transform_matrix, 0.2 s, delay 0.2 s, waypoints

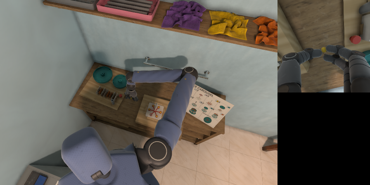R 659 -236 82, 4 2 -100, 80 60 4, 6, tips 0 -16 158, 15 15 160, -15 10 159. Base. Camera 25 -134 1371, 46 -13 -88, -27 -96 0
matrix: -0.598 0.800 0.039 0.659 0.801 0.598 0.017 -0.236 -0.010 0.041 -0.999 0.082; gripper: 0.006; thumb: 0.000 -0.016 0.158; index: 0.015 0.015 0.160; middle: -0.015 0.010 0.159
base: 0.000 0.000 0.000

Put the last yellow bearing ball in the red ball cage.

matrix: -0.560 0.828 0.031 0.514 0.829 0.559 0.019 -0.310 -0.002 0.037 -0.999 0.112; gripper: 0.003; thumb: 0.000 -0.015 0.158; index: 0.015 0.012 0.159; middle: -0.015 0.010 0.160
